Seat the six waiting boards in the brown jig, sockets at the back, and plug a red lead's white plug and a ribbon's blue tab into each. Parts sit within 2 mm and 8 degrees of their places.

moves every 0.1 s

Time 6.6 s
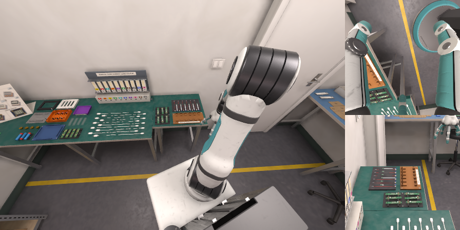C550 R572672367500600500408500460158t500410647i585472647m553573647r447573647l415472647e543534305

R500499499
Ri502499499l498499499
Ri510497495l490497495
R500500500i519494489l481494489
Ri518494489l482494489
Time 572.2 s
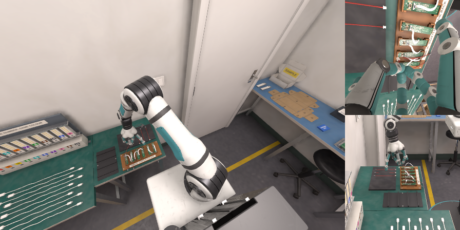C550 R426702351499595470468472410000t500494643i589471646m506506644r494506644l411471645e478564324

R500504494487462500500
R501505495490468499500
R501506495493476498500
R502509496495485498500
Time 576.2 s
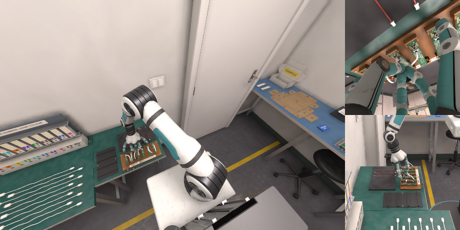C550 R433718346510592463541462417000t500494643i589471646m506506644r494506644l411471645e472577329

hold
R502499499500501500500
hold
hold
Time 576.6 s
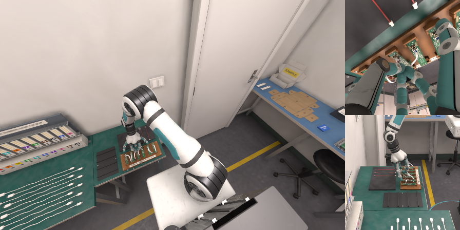C550 R433718346509592463540462417000t500494643i589471646m506506644r494506644l411471645e472577330

R500499501498500500500
R500499502495501499500
R501500502494502498500
R501500502495502497500
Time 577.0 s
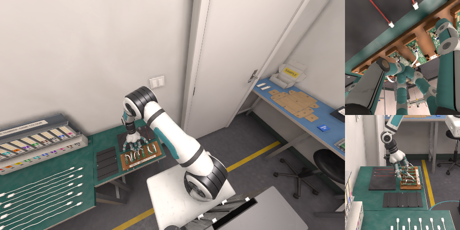C550 R433718346510590457538457418000t500494643i589471646m506506644r494506644l411471645e472580331

R501500501495502497500
R500499501494501498500
R500499502494501498500
R501500502494502498500
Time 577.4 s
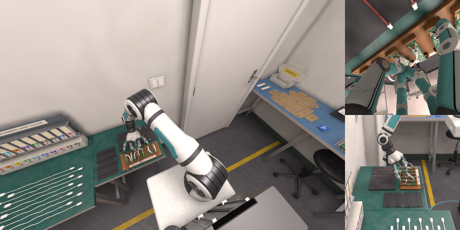C550 R432718347513585448534447422000t500494643i589471646m506506644r494506644l411471645e472585334

R501500501494502498500
R501499501495501498500
R501500501497501499500
R500500501
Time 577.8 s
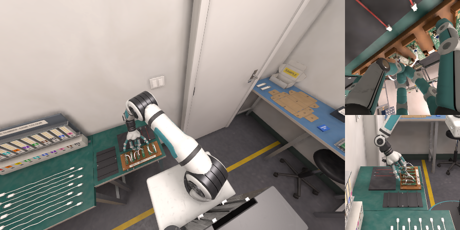C550 R432718347514581443531442425000t500494643i589471645m506506644r494506644l411471645e471590336

R500500500499500500500
hold
R501500499501499499500
R500500498502499499500
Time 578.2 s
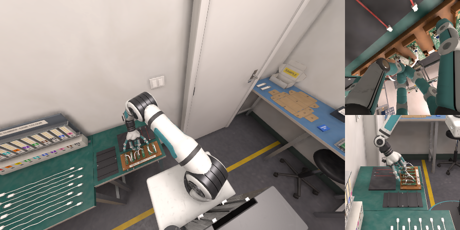C550 R432718347516581443531441425000t500494643i589471645m506506644r494506644l411471645e471591336

R500499498503499499500
R500498498504498499500
R500498498504498499500
R500499498504499499500
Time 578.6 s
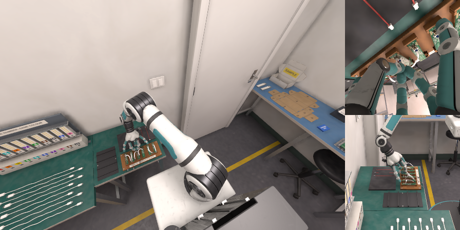C550 R432718347519584448532445423000t500494643i589471645m506506644r494506644l411471645e470589334

R501499498504499499500
R501498498504498499500
R500499498503499498500
R499500498503500498500
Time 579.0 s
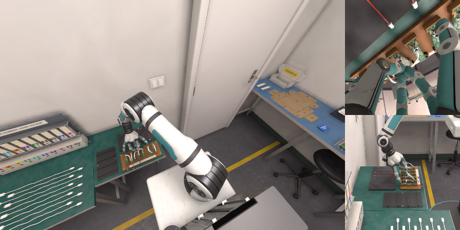C550 R431718346521586453531448420000t500494643i589471645m506506644r494506644l411471645e469587332

R500500498503500498500
R500499498502500497500
R501499498500500498500
R501499497499500499500
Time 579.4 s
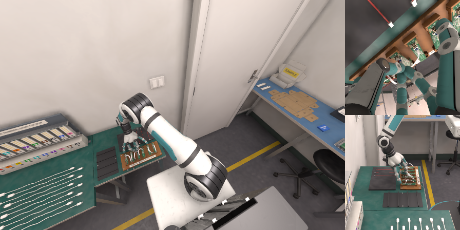C550 R431719346524586455530449419000t500494643i589471645m506506644r494506644l411471645e468588331

hold
hold
hold
hold
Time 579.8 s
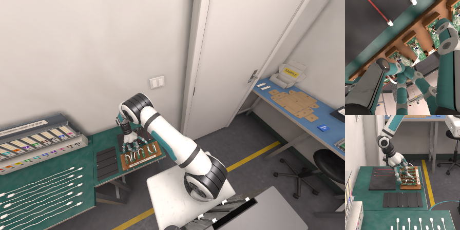C550 R431718345525586454529449419000t500494643i589471645m506506644r494506644l411471645e468588331

hold
hold
hold
hold
R502500499
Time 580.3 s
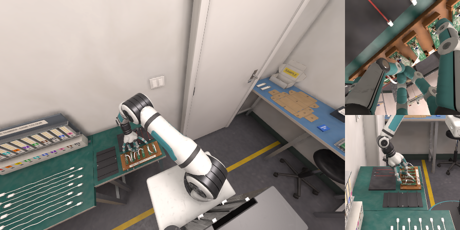C550 R431718345524586454529449419000t500494643i589471645m506506644r494506644l411471645e467588331

Rr503499499l499500500
R501500501t500498501i506498497m499502500r501502500l493498497
R500501502t500491503i516495490m503507502r497506502l485495491
R499501503t500487504i516495490m505509503r495509503l482494489
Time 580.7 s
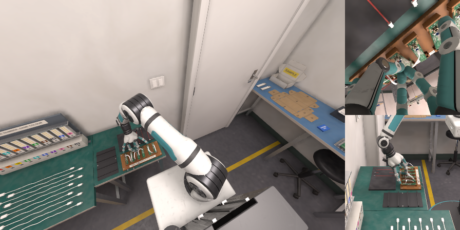C550 R431719346524586454529449419002t500493643i592470644m507507644r493507644l407470643e467589331

R500500503501500501500t500493503i513496491m502505502r498505502l485495489
R502499499506499504500t500495501i511496491m502505501r498505501l490497492
R504499495512499507500t500494500m503505500r497505500l495499495
R504498492515499508500t500491500m505507500r495507500l497499498
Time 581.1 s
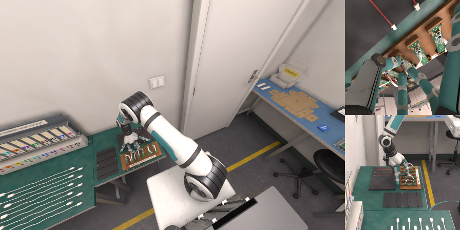C550 R431720346520591463533458415022t500481646i611464631m511515646r489515646l391465633e468583329

R504498492516498508500t500490500m507509500r493509500
R504499493516498508500t500492500i501500499l496499496
R505500493516499508500l497499497
R505499494515499508500
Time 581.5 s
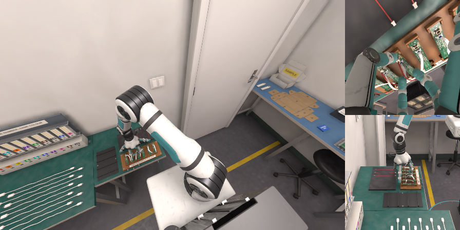C550 R432720344509599486538484409043t500470646i612463629m517524646r483523646l388464630e470571321

R505499493515499509500r499501500
R505500493514499508500
R504500493512499507500
R503501494507500505500
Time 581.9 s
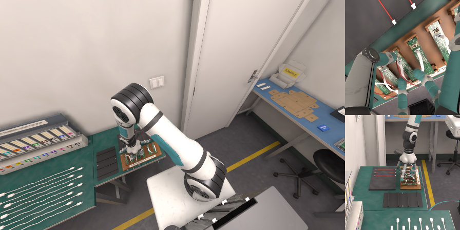C550 R433720342497600507540508409044t500470646i613463629m518524646r482524646l387464629e471565315

R503501494503500502500
R503501496
R503502496
R502502497
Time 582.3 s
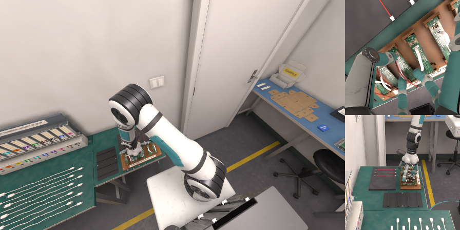C550 R434721340495599510540511409044t500470646i613463629m518524646r482524646l387464629e470565314

R501502499
R501502500
R501503500
R501504500
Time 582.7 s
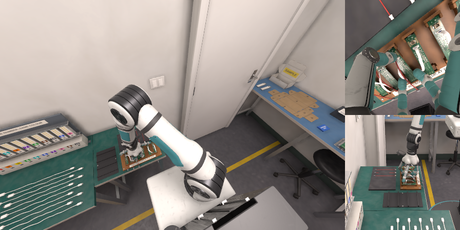C550 R434723340495599510540511409044t500470646i613463629m518524646r482524646l387464629e470566314

R502504499
R502506499
R502507499
R503508498t500497502
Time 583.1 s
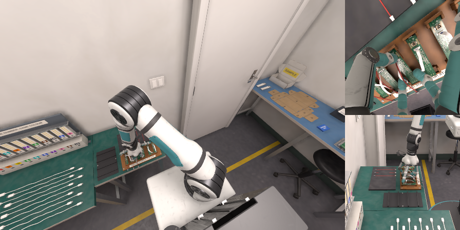C550 R433723340495599511540512409043t500472645i613463629m518524646r482524646l387464629e469566315

R503510498
R503512498t500496503
R503513497t500495504
R504513497t500493505
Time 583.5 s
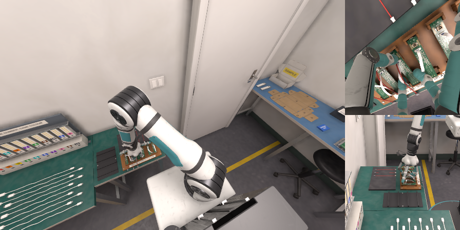C550 R432724341494599512540514409042t500473644i613463629m518524646r482524646l387464629e468567315

hold
Rt500491506
Rt500490506
Rt500489506
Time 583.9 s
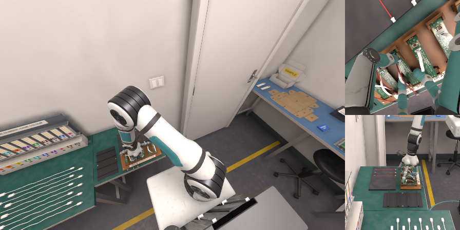C550 R432724341493599513540514409042t500474645i613463629m518524646r482524646l387464629e468567315

Rt500488506
Rt500488506
Rt500487506
Rt500486506
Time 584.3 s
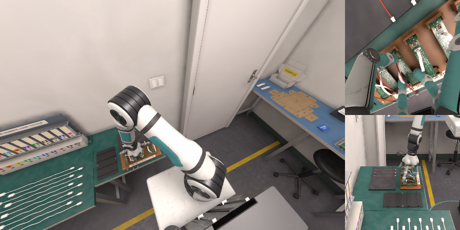C550 R432723341493599513540514409042t500473645i613463629m518524646r482524646l387464629e468567315

hold
Rt500485506
hold
Rt500484506
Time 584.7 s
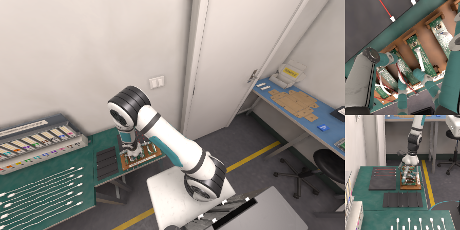C550 R432723341494599513540514409043t500472645i613463629m518524646r482524646l387464629e468567315

hold
R503510498
R503506498
R503501499t500485506
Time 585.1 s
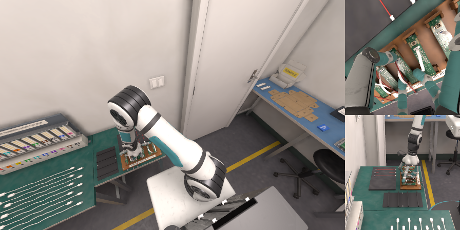C550 R433723340494599512540514409045t500469647i613463629m518524646r482524646l387464629e469566314

R502497500t500487505
R502491501t500499500
R501484502t500510496
R499480506498500499500t500511495
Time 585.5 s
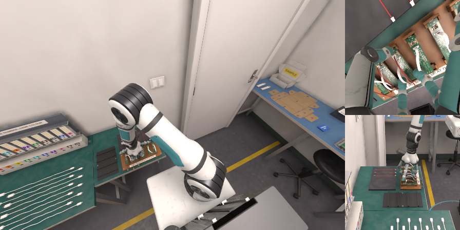C550 R434719340495599510540511409050t500461650i613463629m518524646r482524646l387464629e472563313

R496476511497500499500t500512497r501500500
R492472518495500498500t500511498m498497500r503497500
R490471523493500496500t500511499m496494500r505494500
R492480517494500497500t500506500m494491500r506492500
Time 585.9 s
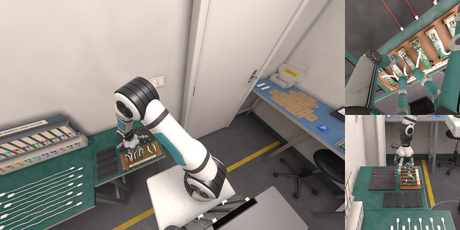C550 R430708348499600503540503408036t500476646i613463629m516522647r484522647l387464629e476559315

R498492506t500505500m496494500r503496500
Rt500504500m497496500r503496500
Rt500502499m499499499r501498499
Rt500505498i497501502m497496498r503496498l503501502
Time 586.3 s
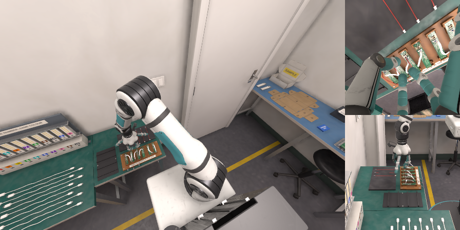C550 R429706349500600500540500408024t500481646i613463629m512516647r488517647l387464629e477559316

R501500500t500501500i501500500m498498500r501498500l500499500
Ri501500500m499500500r500499500l499500500
Rt500503499i498501502m498498499r502497499l502501502
Rt500500501i500501500m500500501r500499501l500501500
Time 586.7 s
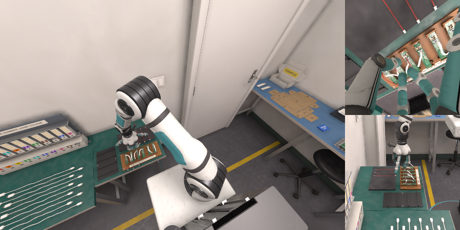C550 R429706349500600500540500408019t500483646i613463629m510514646r489515646l387463629e477559316

Rt500501499m499499499r501499499l501500500 B500494500
Rt500498501i505498495m501501501r499501501l498499498 B500481500
Ri504498496r500501501 B499466500
Rr500501501 B499454500
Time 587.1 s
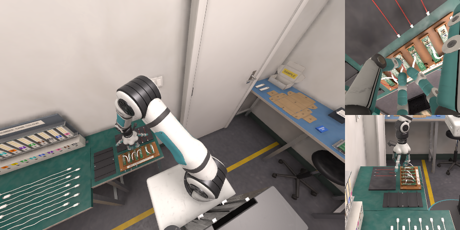C550 R431706350500600501540500408018t500483646i610465632m510514646r490514646l387463629e479559317

Ri504499496 B499449500
B500451500
B500460500
Ri502499497 B500473500
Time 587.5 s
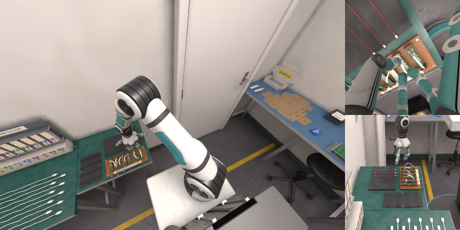C550 R428706349499600500540500408019t500483646i610465632m510514647r490515647l387463629e475560315

hold
hold
Ri502499498
Ri502499498
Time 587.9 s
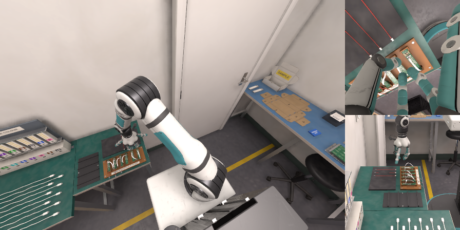C550 R429706349500600500540500408019t500483646i609465633m510514647r490515647l387463629e477559316

hold
Ri504499496
hold
Ri503499498
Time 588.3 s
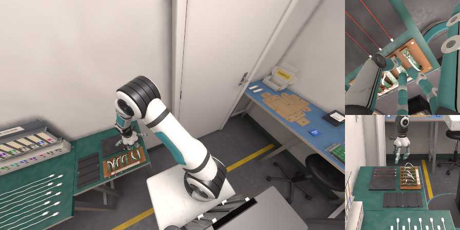C550 R429706349500600500540500408019t500483646i609465633m510514647r490515647l387463629e477559316

hold
Ri504499496
R500499500500504500500i503499497
R496500500500521500500
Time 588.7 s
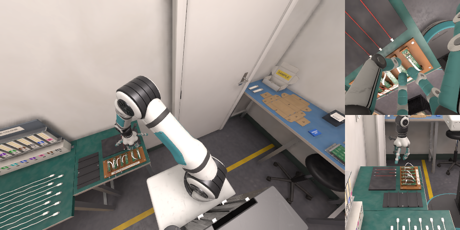C550 R429706349500600500538500407019t500483646i612464630m510514647r490515647l387463629e477560316

R491501499500540500500
R488501499500549500500
R487500499500550501500
R487501499500550501500
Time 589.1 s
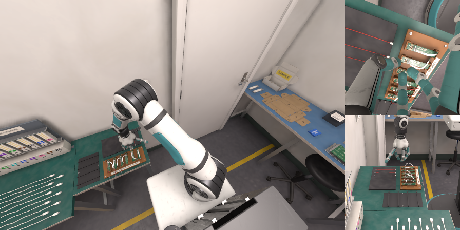C550 R424707349500600500471500404019t500483646i613464629m510514647r490515647l387463629e474562316

R487501500500550500500
R487501501500550500500
R487502502500550501500
R487503503500550501500
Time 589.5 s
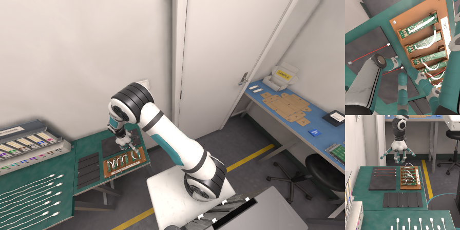C550 R418708350500600500412500452019t500483646i613464629m510514647r490515647l387463629e471565316

R486504504499550501500
R485504504500551501500
R485504506500550501500
R485505506500549501500
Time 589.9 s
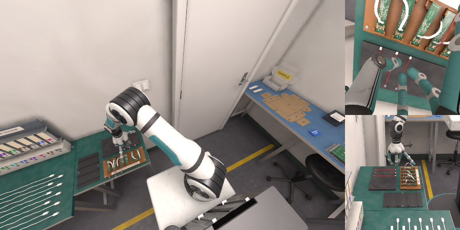C550 R410711352499600500404499527019t500483646i613464629m510514647r490515647l387463629e468570317

R486506507501548501500
R485508507501548501500
R486512506501547501500
R491519504501533501500
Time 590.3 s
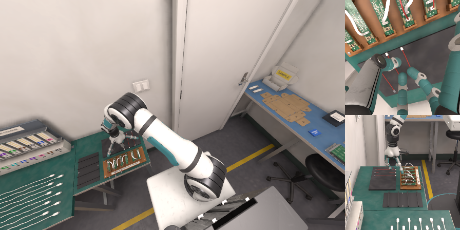C550 R404714355499600502440498580019t500483646i613464629m510514647r490515647l387463629e464578318

R496524502500516501500
R499516500500505501500
R501504499
R502499499
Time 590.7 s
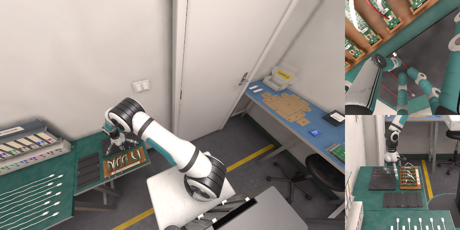C550 R402722356499600502460498591019t500483646i613464629m510514647r490515647l387463629e462583319

hold
hold
R501503500
R501507500
